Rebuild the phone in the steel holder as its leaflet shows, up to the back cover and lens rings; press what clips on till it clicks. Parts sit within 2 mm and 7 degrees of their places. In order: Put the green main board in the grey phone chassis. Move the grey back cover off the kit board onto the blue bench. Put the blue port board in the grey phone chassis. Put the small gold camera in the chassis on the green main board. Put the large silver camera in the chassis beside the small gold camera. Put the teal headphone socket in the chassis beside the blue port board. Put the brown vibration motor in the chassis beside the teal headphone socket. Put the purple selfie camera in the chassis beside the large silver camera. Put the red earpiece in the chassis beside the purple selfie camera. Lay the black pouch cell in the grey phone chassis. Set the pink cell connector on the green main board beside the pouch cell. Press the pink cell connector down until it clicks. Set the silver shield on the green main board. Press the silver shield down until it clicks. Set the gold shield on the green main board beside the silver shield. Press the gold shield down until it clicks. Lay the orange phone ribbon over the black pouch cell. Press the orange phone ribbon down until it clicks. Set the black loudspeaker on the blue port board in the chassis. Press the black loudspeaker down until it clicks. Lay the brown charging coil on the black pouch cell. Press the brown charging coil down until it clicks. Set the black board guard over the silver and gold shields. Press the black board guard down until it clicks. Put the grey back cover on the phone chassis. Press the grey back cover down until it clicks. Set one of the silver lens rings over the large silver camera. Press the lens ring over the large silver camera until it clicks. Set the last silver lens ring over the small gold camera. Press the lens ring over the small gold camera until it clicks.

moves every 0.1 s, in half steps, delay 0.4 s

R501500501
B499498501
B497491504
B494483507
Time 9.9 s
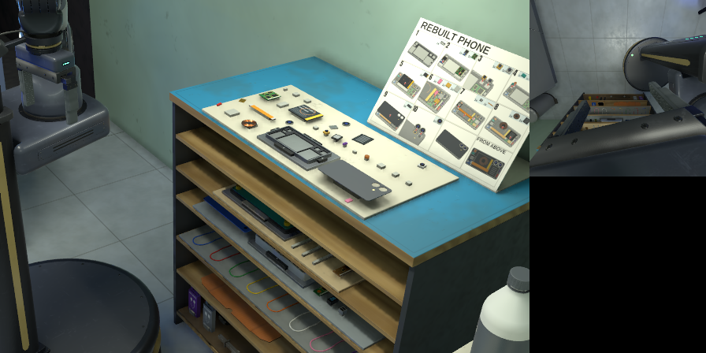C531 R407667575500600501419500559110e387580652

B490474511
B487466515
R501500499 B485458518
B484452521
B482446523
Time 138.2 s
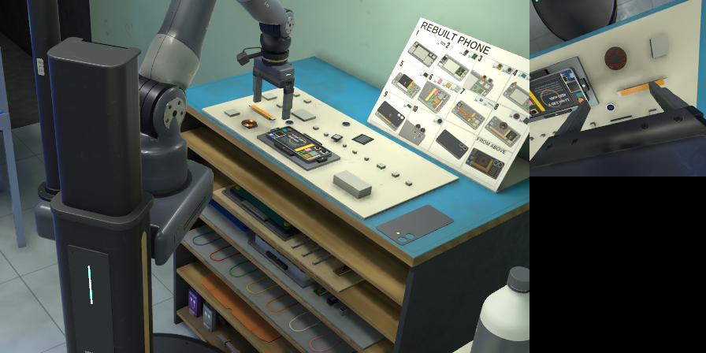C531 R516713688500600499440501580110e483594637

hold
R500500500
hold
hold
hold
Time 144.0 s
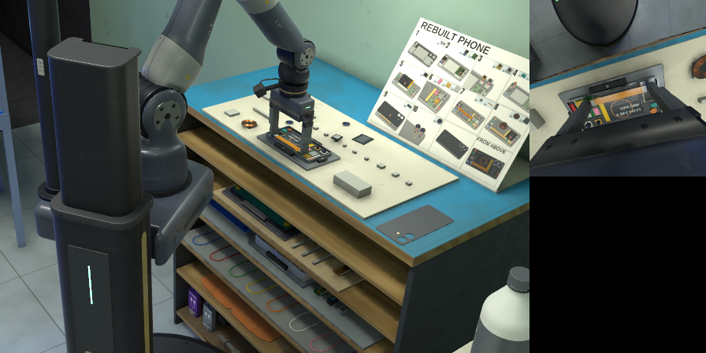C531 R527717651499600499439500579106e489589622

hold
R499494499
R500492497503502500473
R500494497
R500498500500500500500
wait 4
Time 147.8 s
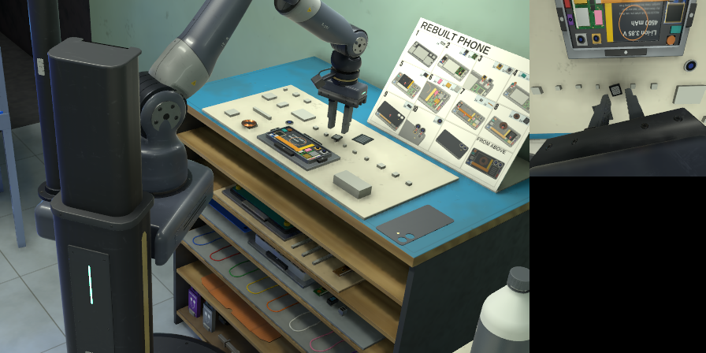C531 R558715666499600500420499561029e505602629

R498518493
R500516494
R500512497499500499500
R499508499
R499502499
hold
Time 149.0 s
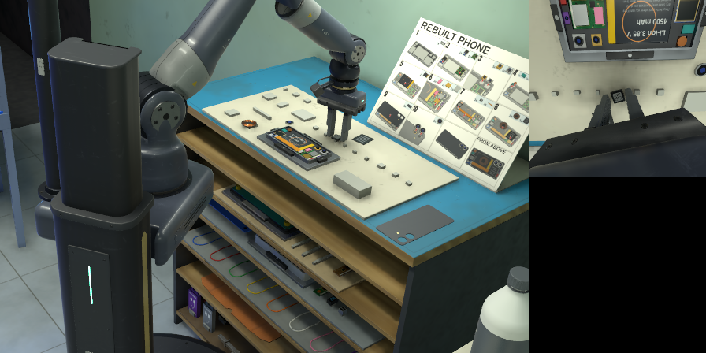C531 R558719665500600499420500561029e506604630

R500494500
R499486499500498500492
R493474499500492500500
R486466498500486500500
R477466498500478500500
R470476497500470500500
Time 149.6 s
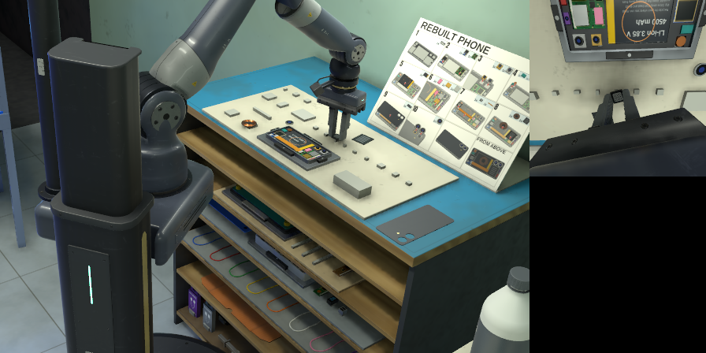C531 R558719665500600499420500561020e506604630

R466486499500466500500
R464494498500466500500
R466498499501466501500
R466498499501464501500
R466498499500464500500
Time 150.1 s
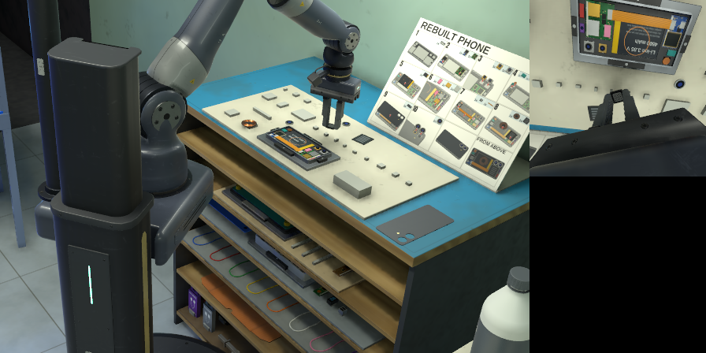C531 R553712665500600499410500544020e501599628

R466498499500466500500
R466500499500466500500
R464500498500466500500
R464498498500464500500
R467498497500464500500
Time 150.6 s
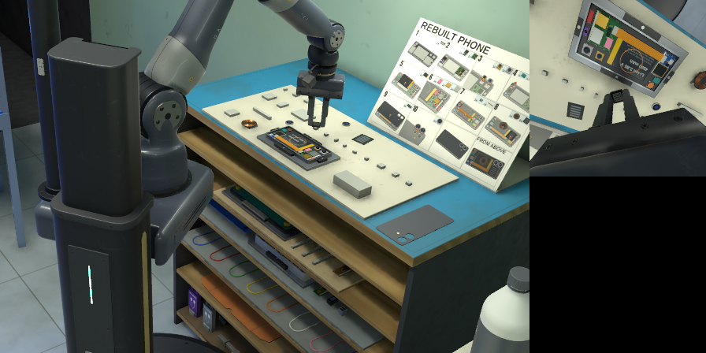C531 R544711665500600500401500512020e496595627

R467500497500464500500
R466500499500466500500
R466504499500466500500
R466508499500466500500
R467512497501466501500
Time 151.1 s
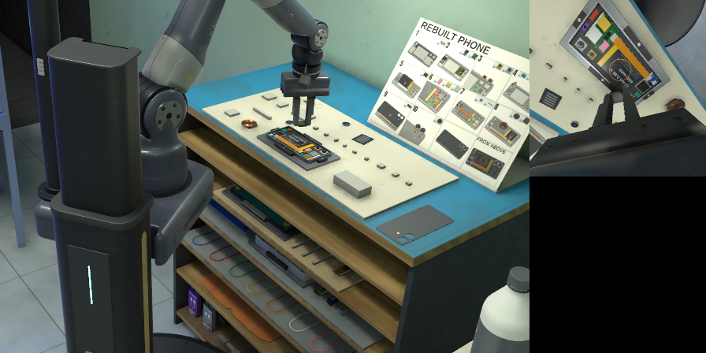C531 R535711665500600499402500482020e490592626

R467516497501466501500
R474516499500474500500
R483514498500484500500
R493512499500492500500
hold
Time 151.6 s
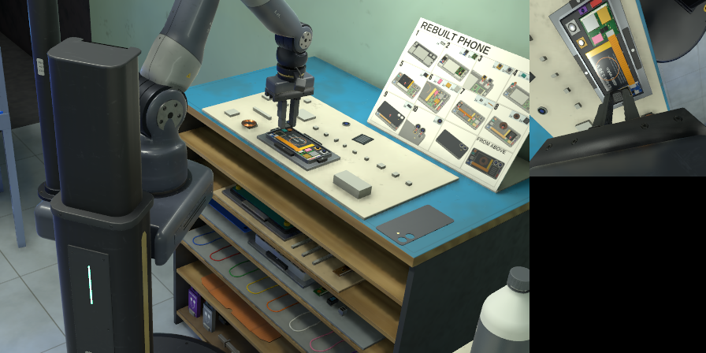C531 R525713664500600500415500448020e486590626

R500502500
hold
R499500499
hold
hold
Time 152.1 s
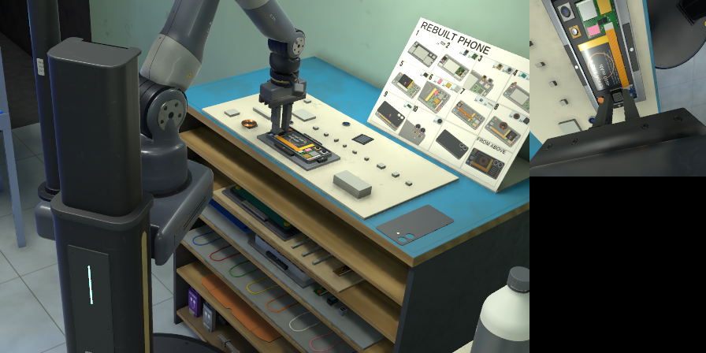C531 R522717664500600500421500439020e486591628

hold
R501502499
R501504499
hold
R499502499500500500510
R499500499500500500505
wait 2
R500500500
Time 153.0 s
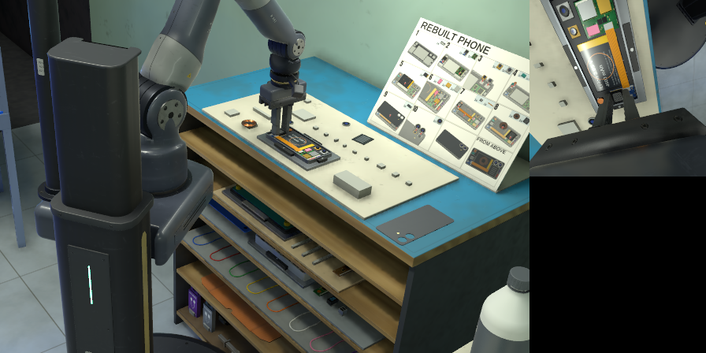C531 R522717664500600500421500439020e487591628

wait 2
R500494500
R500490500500500500475
R499492499
R499496499
hold
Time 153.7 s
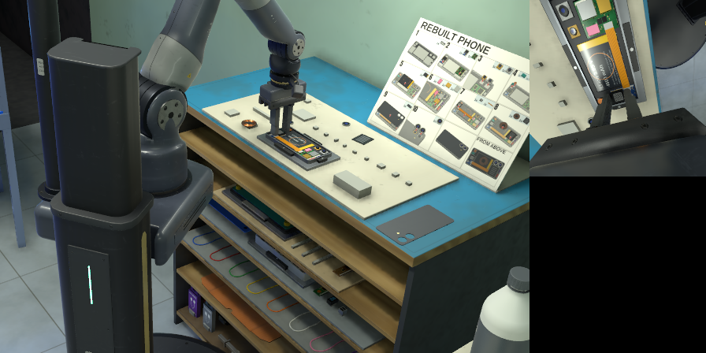C531 R522717664500600500421500439025e487591628

hold
hold
hold
hold
R500502500
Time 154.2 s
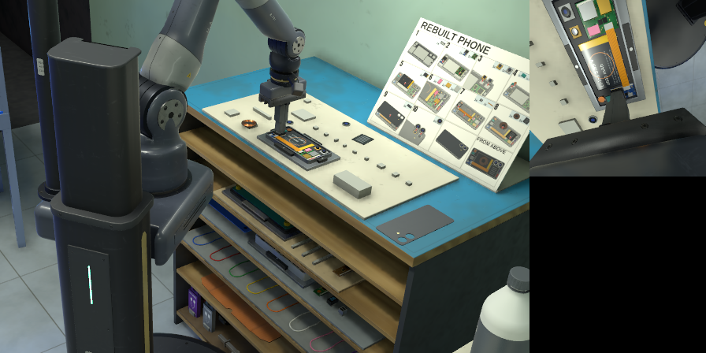C531 R522716664500600500421500439000e486590628

R500506500
R500508497
R500508497
R500510497
R499514499
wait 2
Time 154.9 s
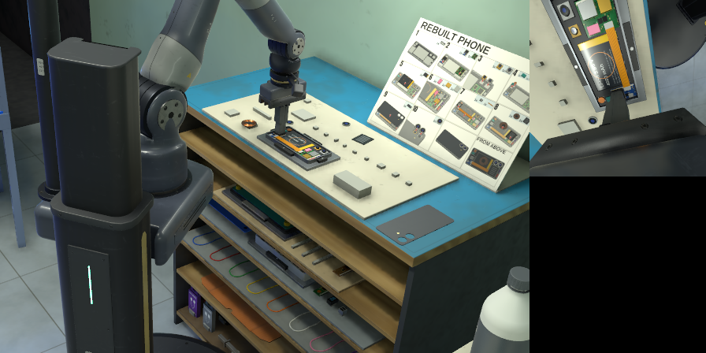C531 R522717665500600500421500439000e486591628

R500504497
R499498499499500501540
R490486505499500501540
R477476514500500500540
R455482532500500500538
R433494547500500500500
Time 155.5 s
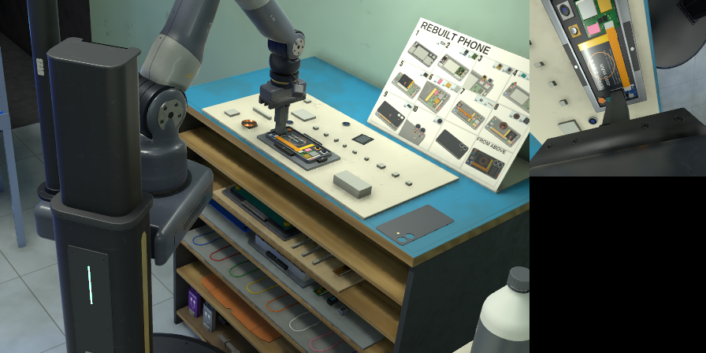C531 R522717665500600500421500439000e487591628

R425500556
R429502552
R452504535
R475506518
R492506506
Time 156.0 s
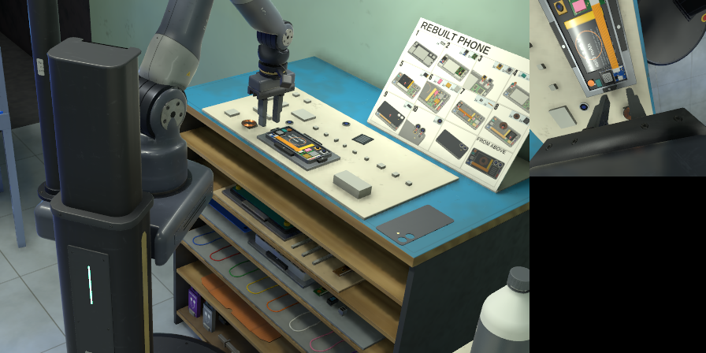C531 R513714671500600499421499439037e481589630

R496504502
R497502500500502500500
hold
R501498499
hold
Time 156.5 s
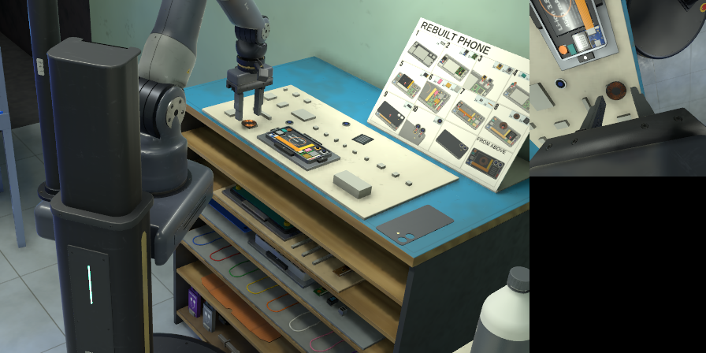C531 R502715680500600499421499439048e476590635

hold
hold
R504508498
R506516497
R506518497
R503518497
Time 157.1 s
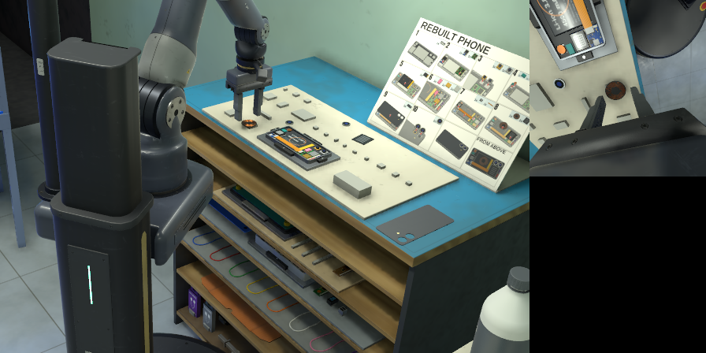C531 R502715680500600499420499440048e476590635

R503514497
R501508499
hold
hold
R500498500503500500488
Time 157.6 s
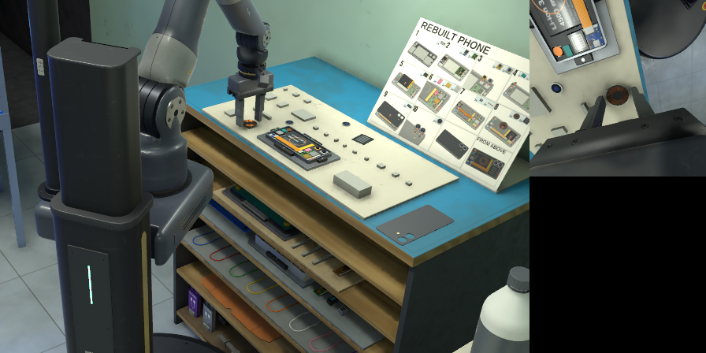C531 R503720679500600499420499440048e478592637

hold
R500498497500500500500
hold
hold
R500500500
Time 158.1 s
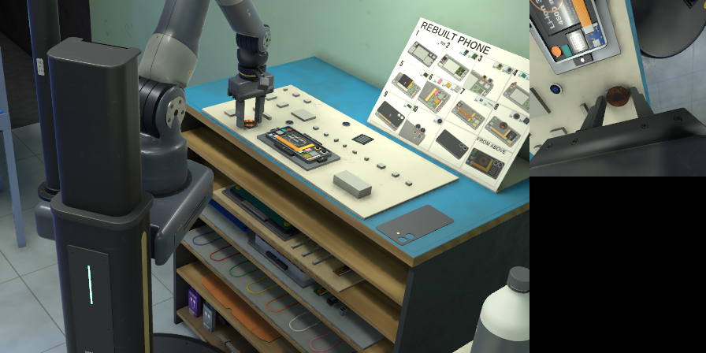C531 R503720680500600500420500440042e478593637

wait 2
R501492499
R504484496500500500496
R516472485500508500500
R532464470500518500500
R554466455500528500500
R569476441500534500500
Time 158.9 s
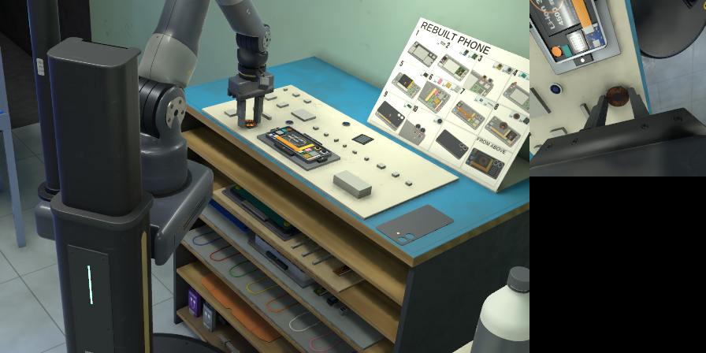C531 R503720680500600500420500440039e478592637

R576488437500538500500
R576498437499538499500
R572510441499536499500
R565518446499532499500
R545520462500522500500
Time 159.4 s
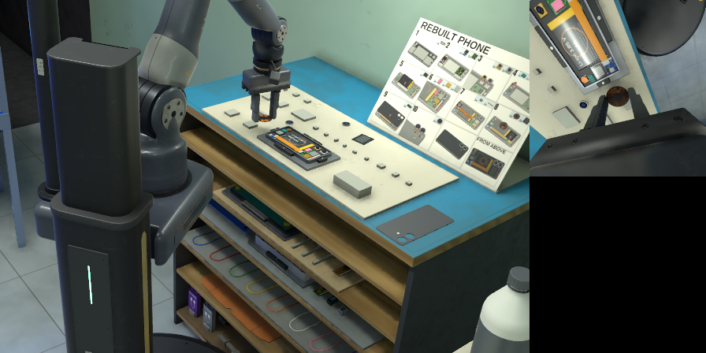C531 R514712670499600500410500456039e480589628

R522514482500510500500
R508508494499504499500
R503504497
hold
hold
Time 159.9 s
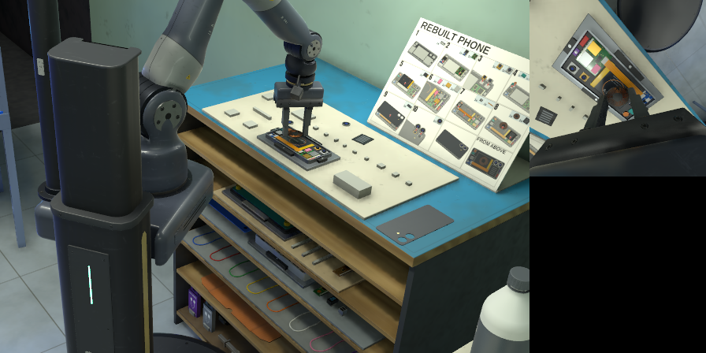C531 R532715656499600500401499485039e490590623

hold
R500502500
hold
R500502500
R499502499500500500510
R499500499500500500505
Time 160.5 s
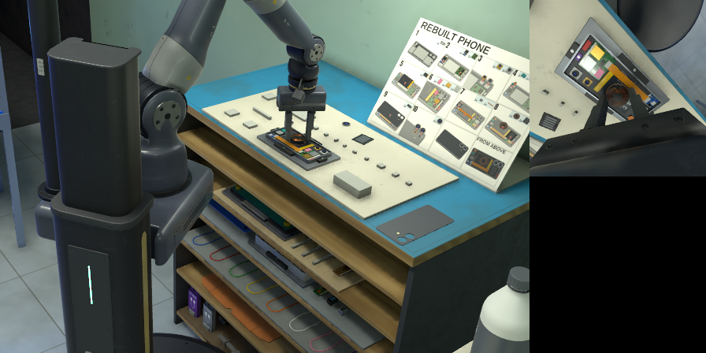C531 R533716655500600499401500487039e491591623

hold
R501500499
hold
hold
hold
